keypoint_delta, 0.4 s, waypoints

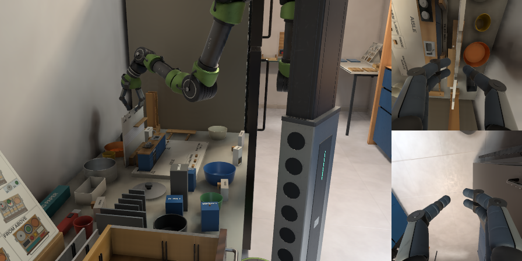R 578 490 1837, 0 100 0, -98 0 18, 23, tips 0 -21 146, 12 20 147, -12 20 147. L -285 398 1503, 0 100 0, -99 0 17, 22, tips 0 20 145, 12 -20 147, -12 -19 147. Base. Camera 640, 0 32 95, 100 0 0

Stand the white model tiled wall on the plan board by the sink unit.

R500500500505500499496501501t500500500i500500500m500500500 L500530501496500499504500497t500500500i500500500m500500500 B500500500
